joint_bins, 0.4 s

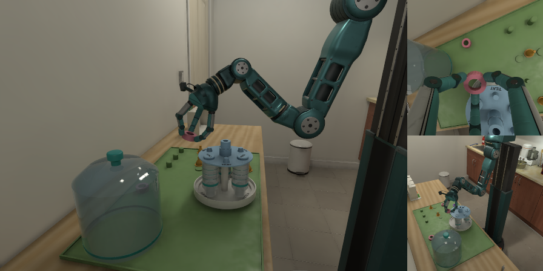R joints -2 10 124 23 -76 149, 531 62 212, 40 5 -92, -74 -57 -35, 39, tips 0 -27 152, 23 13 152, -25 15 152. Torso joints 800. Base. Camera 383 749 421, 14 -94 -30, -99 -15 -1

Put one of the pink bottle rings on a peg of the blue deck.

121 121 178 144 53 135 42 128 128 128 128 128 128 128 128 128 128 128 128 128
